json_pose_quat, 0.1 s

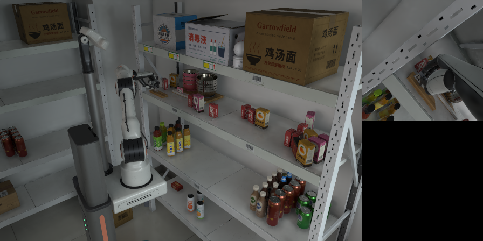R 501 675 37, 46 -14 -88, 85 35 39, 8, tips 27 80 166, 30 110 178, 6 109 178, -14 57 94, -31 55 84. Camera -386 -1224 768, 46 78 -43, 85 -52 -3
{"arm": {"position": [0.501, 0.675, 0.037], "rotation": [0.235, 0.566, 0.786, 0.080], "gripper": 0.008, "thumb": [0.027, 0.080, 0.166], "index": [0.030, 0.110, 0.178], "middle": [0.006, 0.109, 0.178], "ring": [-0.014, 0.057, 0.094], "little": [-0.031, 0.055, 0.084]}}

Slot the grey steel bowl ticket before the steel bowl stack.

{"arm": {"position": [0.504, 0.675, 0.037], "gripper": 0.009, "middle": [0.006, 0.110, 0.178], "ring": [-0.014, 0.058, 0.094], "little": [-0.030, 0.056, 0.084]}}
